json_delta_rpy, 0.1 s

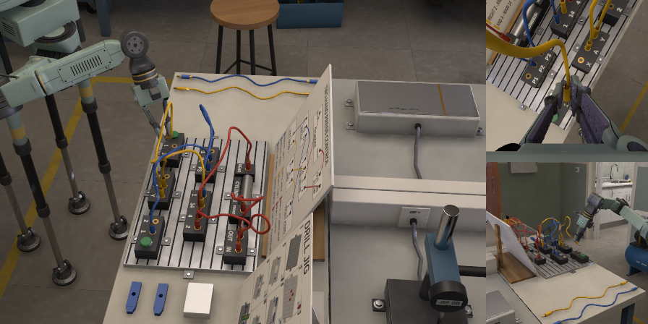R 690 -30 127, 41 -10 -91, -44 -89 -10, 12. Base. Camera 1672 -865 1199, -48 56 -68, 77 64 -2

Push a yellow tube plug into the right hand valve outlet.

{"arm": {"position": {"x": -0.3, "y": -22.8, "z": 1.3}, "rotation": {"roll": -1.6, "pitch": -4.1, "yaw": 6.8}, "grip": 0.00}}
